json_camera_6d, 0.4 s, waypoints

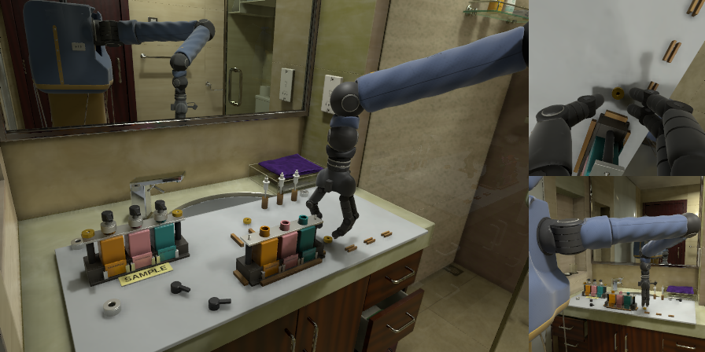R 186 144 979, -6 93 36, 79 27 -56, 39, tips 0 -33 176, 15 29 178, -15 29 178. Base. Camera 1348, 6 -93 -37
{"arm": {"position": [0.186, 0.144, 0.979], "rotation": [0.614, -0.251, 0.748, 0.786, 0.271, -0.555], "gripper": 0.039, "thumb": [0.000, -0.033, 0.176], "index": [0.015, 0.029, 0.178], "middle": [-0.015, 0.029, 0.178]}, "base": [0.000, 0.000, 0.000]}

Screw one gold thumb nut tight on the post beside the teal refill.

{"arm": {"position": [0.183, 0.168, 0.990], "rotation": [0.614, -0.251, 0.748, 0.786, 0.272, -0.555], "gripper": 0.026, "thumb": [0.000, -0.025, 0.176], "index": [0.015, 0.022, 0.178], "middle": [-0.015, 0.022, 0.178]}, "base": [0.000, 0.000, 0.000]}
